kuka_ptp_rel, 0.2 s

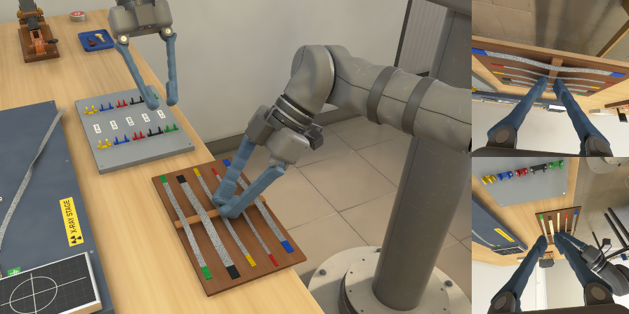R joints 58 31 -44 75 117 -104 -21, 642 -145 135, 6 58 -81, -99 11 0, 16. L joints 59 24 -82 98 52 -89 97, 619 34 24, 61 -7 -79, 12 99 0, 15. Camera 888 508 520, -41 -69 -59, -86 52 0

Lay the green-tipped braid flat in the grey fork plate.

R: PTP_REL {A1 0.84, A2 -5.58, A3 -0.96, A4 -4.17, A5 -4.10, A6 2.16, A7 -0.41}
L: PTP_REL {A1 -0.04, A2 -0.01, A3 -0.05, A4 0.09, A5 -0.15, A6 -0.10, A7 0.11}
L: GRIP(5.2)
